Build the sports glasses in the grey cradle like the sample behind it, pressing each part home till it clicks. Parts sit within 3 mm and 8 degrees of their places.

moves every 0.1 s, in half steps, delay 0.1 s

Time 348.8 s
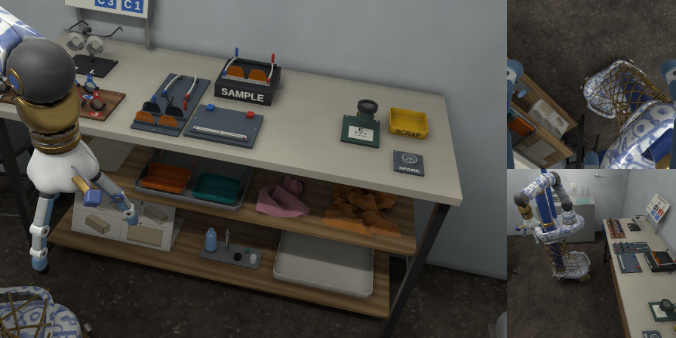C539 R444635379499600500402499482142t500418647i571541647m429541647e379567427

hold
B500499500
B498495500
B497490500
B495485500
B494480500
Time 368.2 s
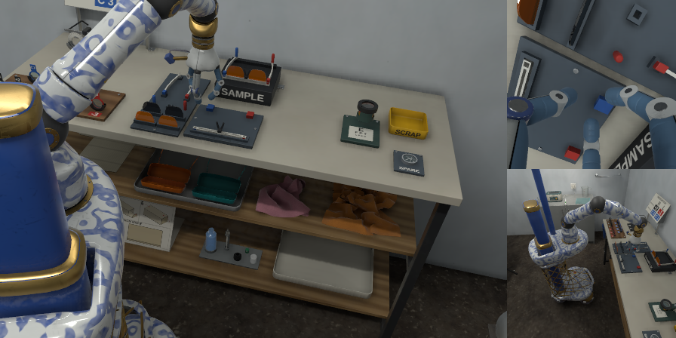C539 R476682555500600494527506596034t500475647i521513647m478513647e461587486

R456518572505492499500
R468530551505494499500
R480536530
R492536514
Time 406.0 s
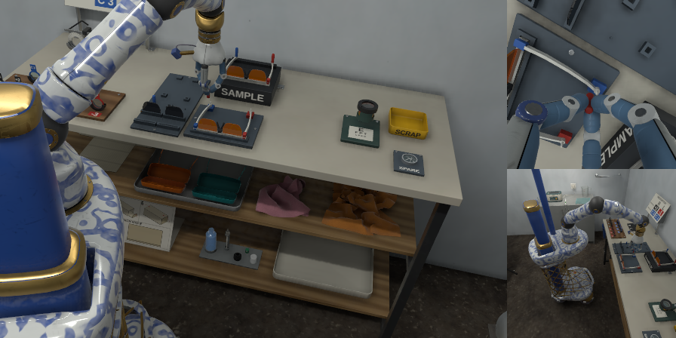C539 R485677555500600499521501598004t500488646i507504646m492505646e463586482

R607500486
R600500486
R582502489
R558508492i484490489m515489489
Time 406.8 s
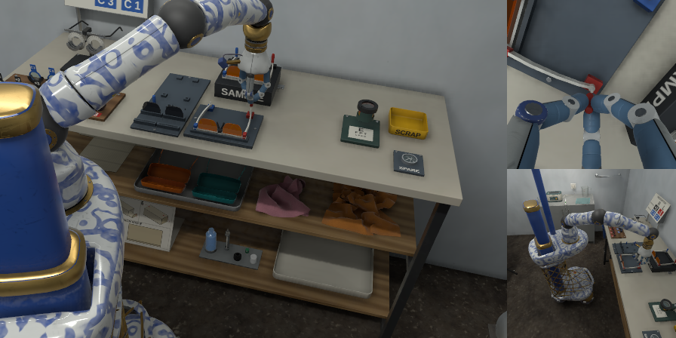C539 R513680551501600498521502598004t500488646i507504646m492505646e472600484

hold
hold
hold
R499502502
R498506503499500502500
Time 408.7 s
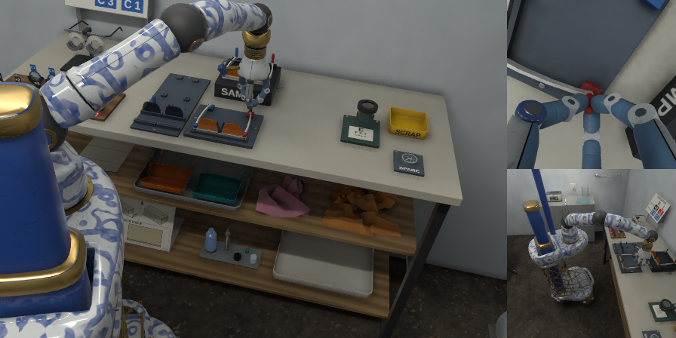C539 R513685552501600498521502598004t500488645i507504646m492505645e473603485

hold
hold
hold
R501502498t500511494i489492492m511491492
R501504498t500504498i496497498m504497498
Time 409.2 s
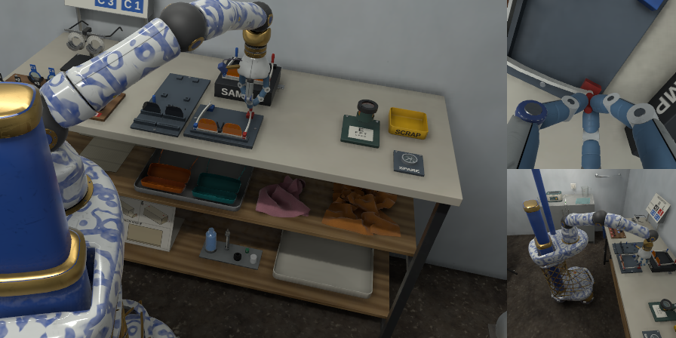C539 R513684552501600498521502598004t500487646i507503646m492504645e473603485

R500504500t500499500i501500500m499500500
Rt500499500i501501500m499501500
Rt500498500i501501500m498501500
R498498499t500498500i502501500
R498484499t500494500i507503500m494503500
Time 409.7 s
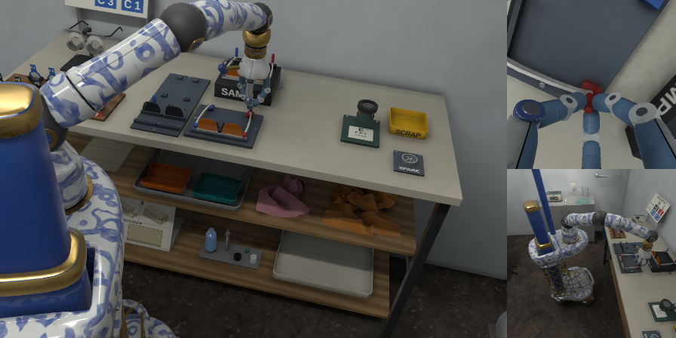C539 R513685552501600498521502598008t500485646i508505646m490506646e473603485

R496470500t500494500i509505500m493504500
R479474504t500497500
R457484507e491474495
R429492512e484464491
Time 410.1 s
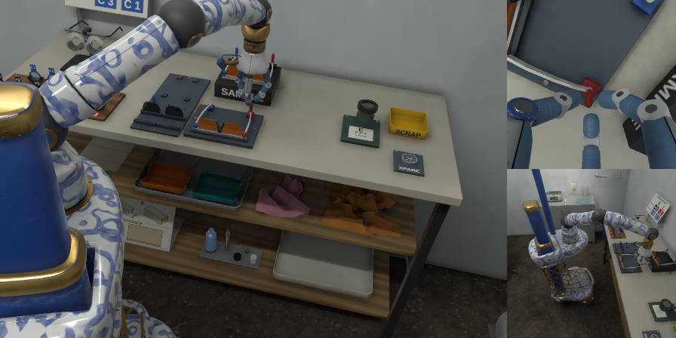C539 R511680552501600498521502598022t500480646i516509646m484509646e471600484

R407496514
R393500517
R393500517t500499500
R396500516
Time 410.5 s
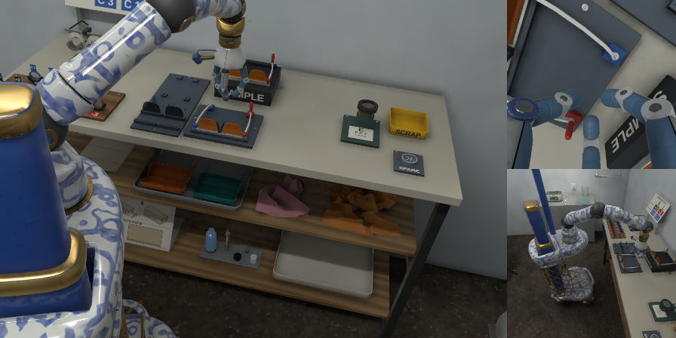C539 R493680555501600498521502598024t500480646i518510647m482510646e466591483

R394500515
R394500515e468478512
R394502515e470482513
R396502516e465484517
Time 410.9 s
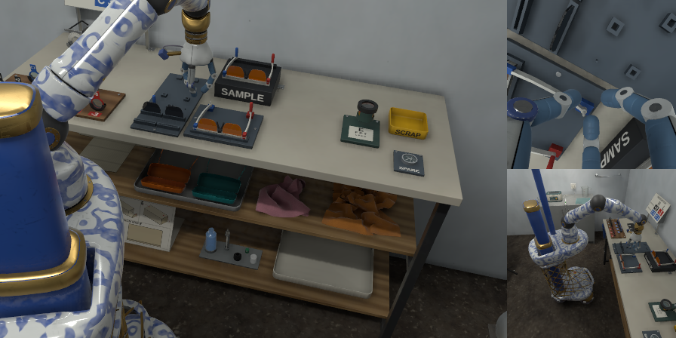C539 R471680558502600498521501598025t500479646i518510647m482510646e458584486

R398504517e463486520
R409510514e467494521
R427520511e475500520
R450532506e486508520
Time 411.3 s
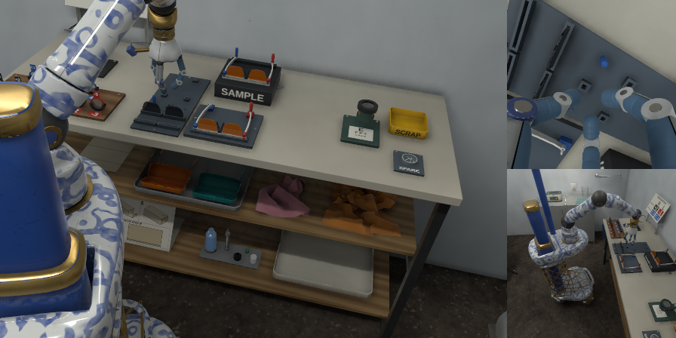C539 R449681561502600498521501598025t500479646i518510647m482510646e451582490

R470538504e495514518
R486538501e499516513
R496530500e502512508
R500516500e502506504
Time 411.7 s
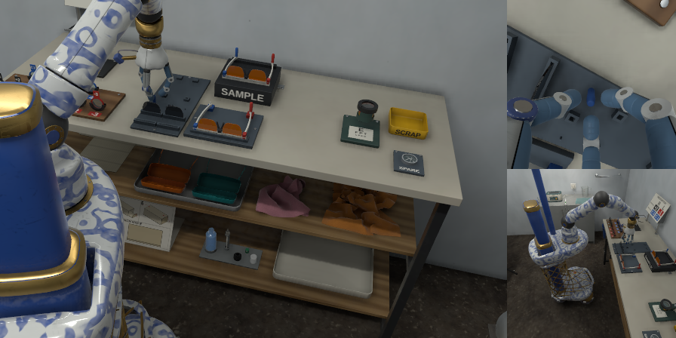C539 R442689562501600498521502598025t500479646i518510647m482510646e449584494

Re502502501
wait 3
R500498500t500502500i498499500m502499500
Rt500504500i496498500m503498500
R500498500i496498500
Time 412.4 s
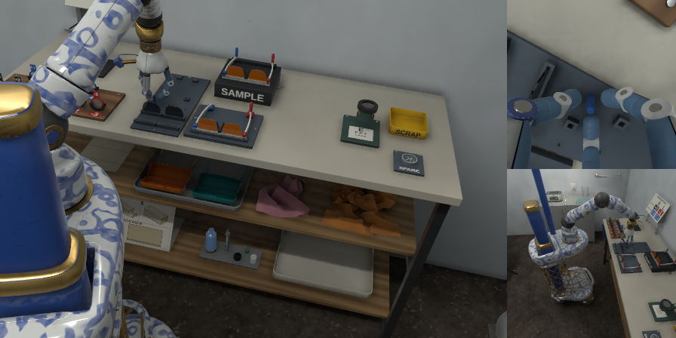C539 R442691562501600498521501598025t500479646i518510647m482510646e449585494

Rt500504500i496498500m504498500
Rt500504500i496498500m504498500
Rt500504500i496498500
Rt500504500i495497500m504498500
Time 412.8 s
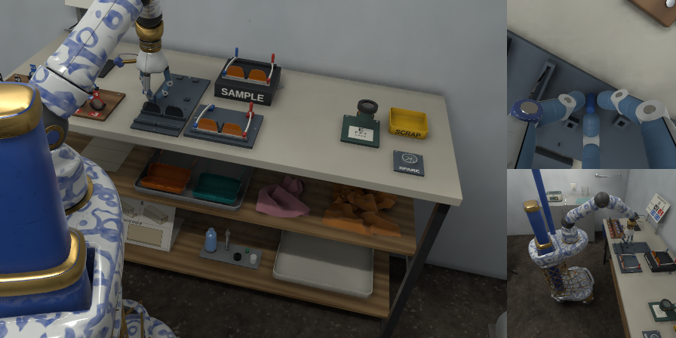C539 R442690562501600498521501598016t500484646i514508647m486508646e449585494

Rt500504500i495497500m504498500
Rt500504501i495497500
R500496500t500501500i498499499m501500500
R500486500t500505496i491495494m508496495
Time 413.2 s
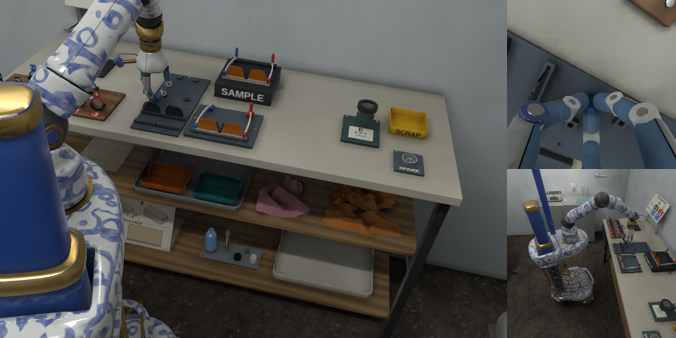C539 R442690562501600498521501598007t500488647i509505648m489506647e449585494

R502474501t500511493i485491489m515491490
R507460500t500514491i481489486m519489487
R516454500t500514493i482490488
R534458497t500513493m517490489
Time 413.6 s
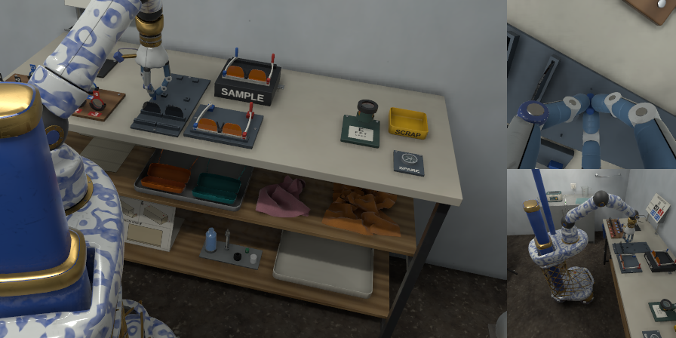C539 R442685562501600499521501598004t500489646i508504646m490505646e448583493

R555468492500502500500
R578478492
R594488489500500500500e540512479
R604496488
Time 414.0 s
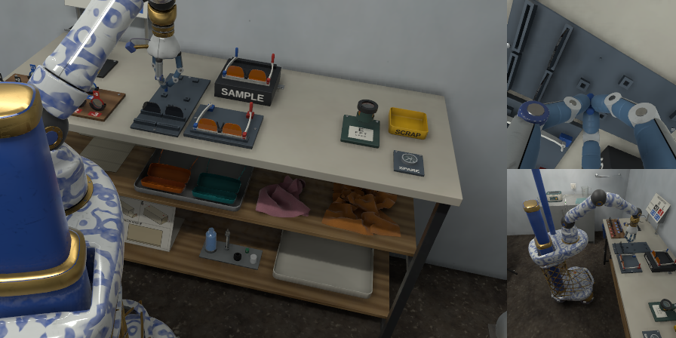C539 R453678561501600499522501598004t500489646i507504646m491505646e451581488

R604500488
R591500490
R579502490
R560506493
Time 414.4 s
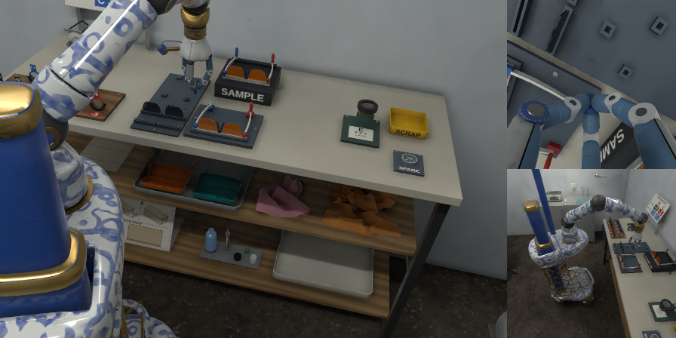C539 R474677559500600498522502598004t500489646i507504646m490505646e460585485

R538514494
R517518498
R505518499
R500512500
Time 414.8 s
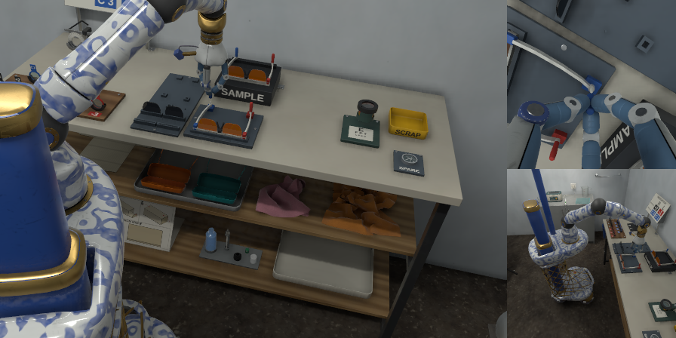C539 R483679558501600498522502598004t500489646i507504646m490505646e463589485

hold
hold
hold
R500500500503500499500
R499502502504500498500
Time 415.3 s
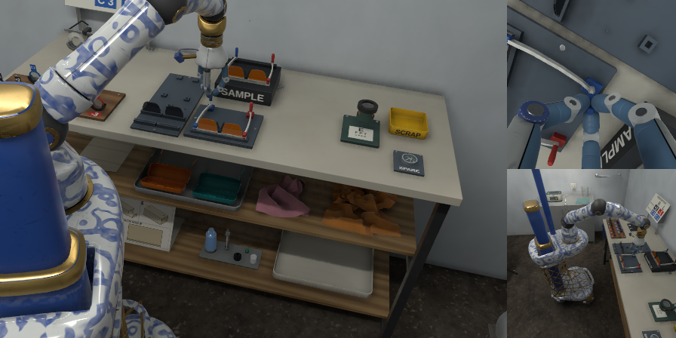C539 R484682558501600498522501598004t500489646i507504646m490505646e463589486

R497504501
R500508500
R500512500
R500514500
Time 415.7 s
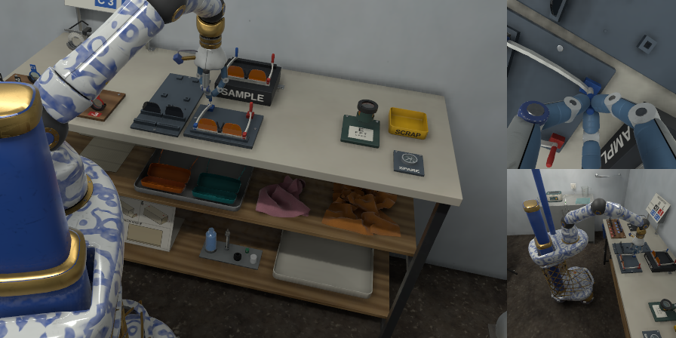C539 R483683558502600500522500598004t500489646i507504646m490505646e463589485

R500516500
R501518498
R501518498e510512499
R500516500
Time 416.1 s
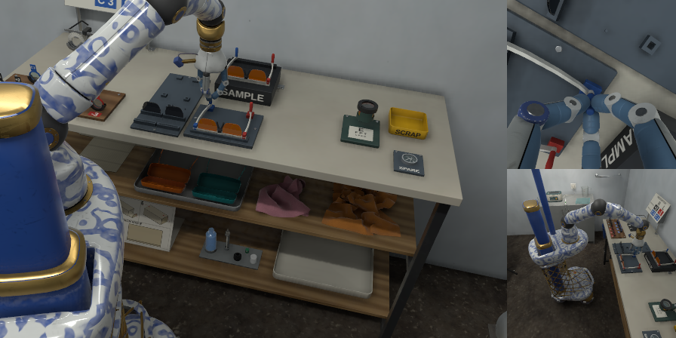C539 R484685558502600500522499598004t500489645i507504646m490505646e463590486

Ri483491489m517489488
hold
R500510500
R500504500
R500498500
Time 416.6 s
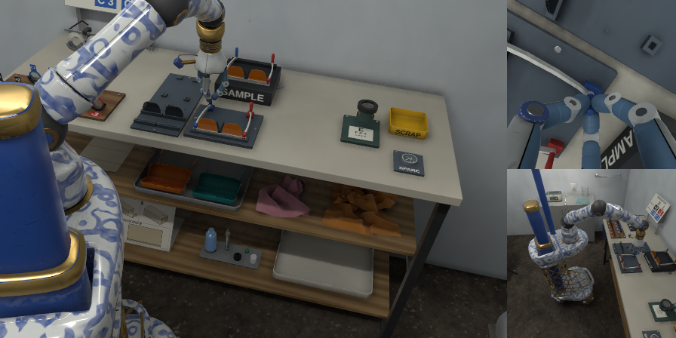C539 R484685558502600500522499598004t500490645i507504646m491505645e464590486

R500492500
R498492499
R498494499
R500498500
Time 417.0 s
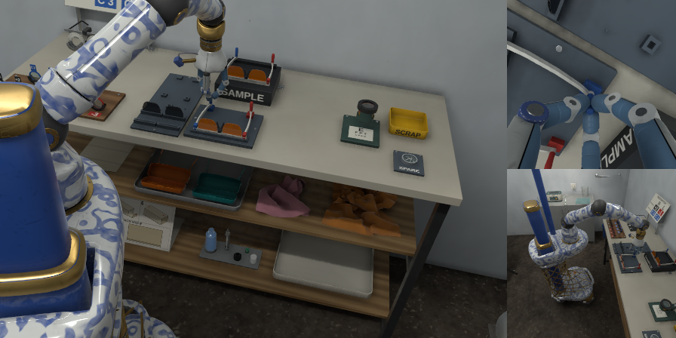C539 R484684558502600500522500598004t500489646i507504646m490505645e464590485

hold
R500500500t500510495i487493492m513492492
R500504500t500503499i496498498m505497498
R500508500t500499500i501500500m499500500
Rt500499500i501501500m499501500
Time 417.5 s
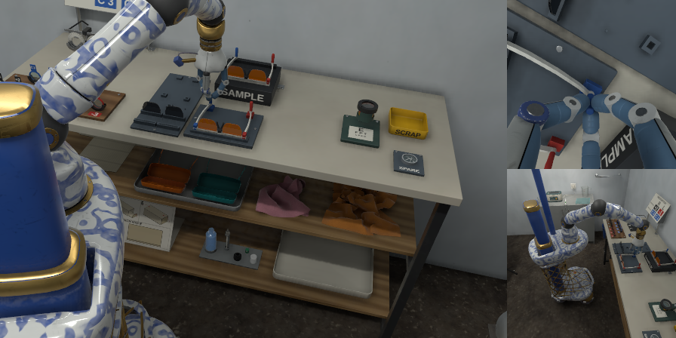C539 R484684558502600500522500598005t500489646i508504646m490505646e464590485

Rt500498499i501501499m499501499
Rt500498499i502501499m498501499
R500498500t500494500i506504500m495503500
R500486500t500488501i512507501m489506501
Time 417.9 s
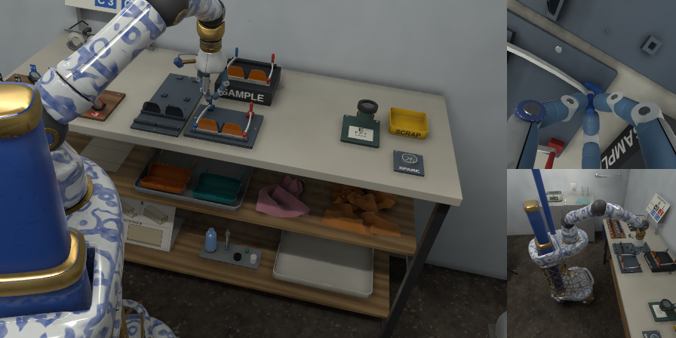C539 R484685558502600500522500598009t500487645i510505646m488506646e464590485

R500472500t500484501i516509501m486509501
R499454497t500486501i514508501m487508501
R497438494
R493424480t500496500i505503500
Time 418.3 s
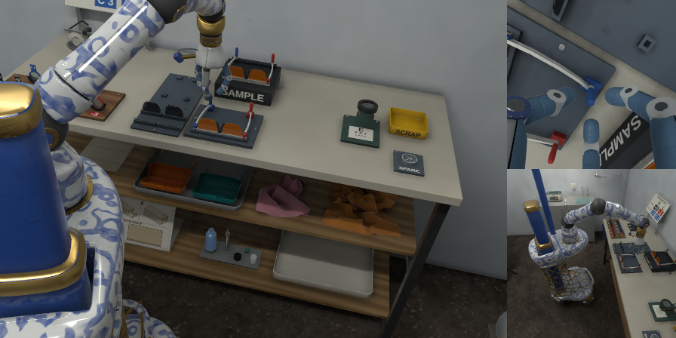C539 R483679558502600500522499598040t500471647i524514647m476514646e463588484

R490418465
R488426456
R488440456
R492460466e490472465
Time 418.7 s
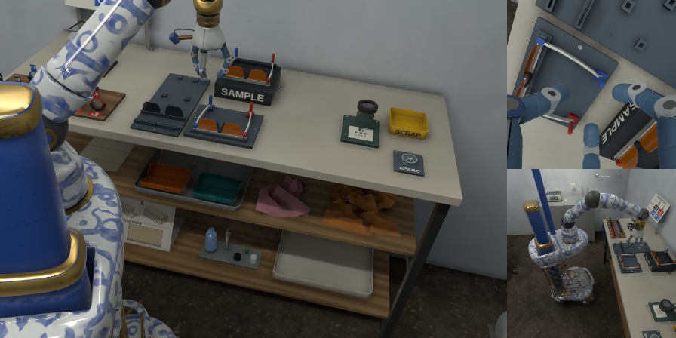C539 R482663551502600501522499598050t500467647i528516647m472516647e458577476

R496476479
R499490490
hold
hold
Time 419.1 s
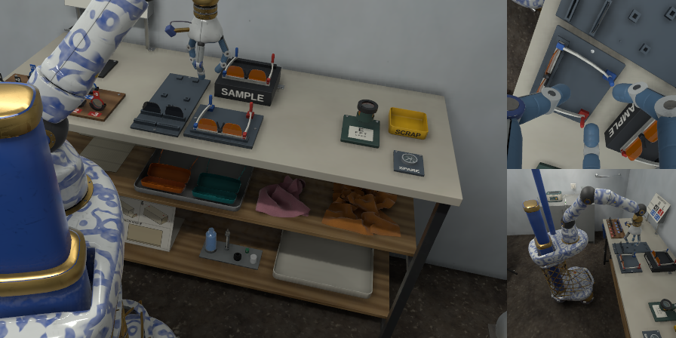C539 R481657546502600500522499598050t500467647i529516647m472516647e457573471

hold
hold
hold
hold
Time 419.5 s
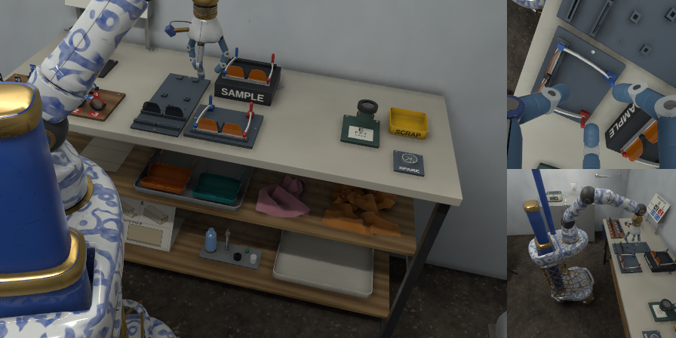C539 R480657546502600500522500598050t500467647i529516647m472516647e457573471

hold
hold
hold
hold
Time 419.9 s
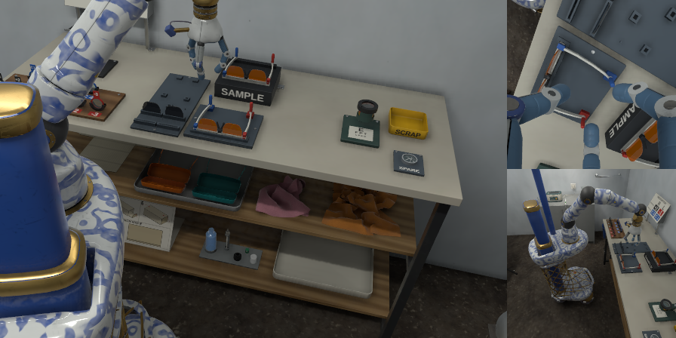C539 R480657546502600500522500598050t500467647i529516647m472516647e457573471

done
